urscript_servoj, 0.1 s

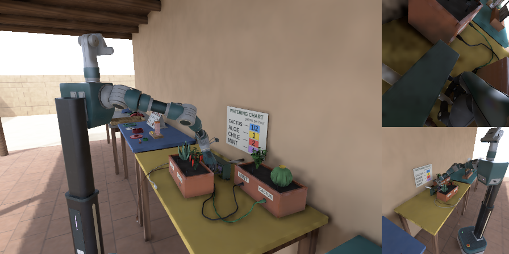R joints 57 62 -96 65 -110 69 -33, 447 -526 34, 19 13 -97, -64 -73 -22, 1, tips 18 34 106, 19 57 108, 6 45 63, -10 43 56, -22 42 51. Torso joints 892. Base. Camera -773 -872 626, 91 36 -23, 37 -93 -1
servoj([1.0004, 1.0785, -1.6679, 1.1283, -1.9226, 1.2061, -0.5829])
rq_move(251)
set_thumb([0.018, 0.034, 0.106])
set_index([0.019, 0.057, 0.108])
set_middle([0.006, 0.045, 0.063])
set_ring([-0.010, 0.043, 0.056])
set_little([-0.022, 0.042, 0.051])
set_torso([0.892])
set_base([0.000, 0.000, 0.0000])

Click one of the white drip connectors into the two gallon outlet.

servoj([0.9975, 1.0927, -1.6708, 1.1618, -1.9305, 1.2085, -0.5628])
rq_move(254)
set_thumb([0.020, 0.051, 0.097])
set_index([0.022, 0.041, 0.098])
set_ring([-0.011, 0.044, 0.055])
set_base([0.000, 0.000, -0.0002])
